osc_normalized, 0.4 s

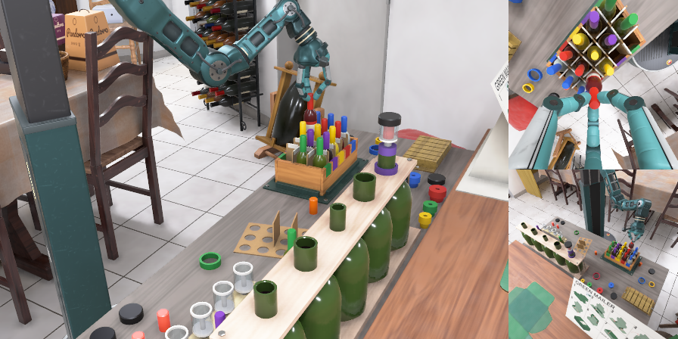R 600 -10 225, 0 0 -100, -73 68 0, 11, tips 0 -13 151, 14 8 151, -12 7 151. Base. Camera -242 -1294 751, 41 80 -44, 88 -47 -4

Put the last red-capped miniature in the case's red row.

[-0.002, 0.004, -0.347, 0.000, 0.000, 0.000, 1.00, 0.000, -0.062, 0.040, 0.081, 0.044, 0.069, -0.078, 0.041, 0.062, 0.000, 0.000, 0.000]
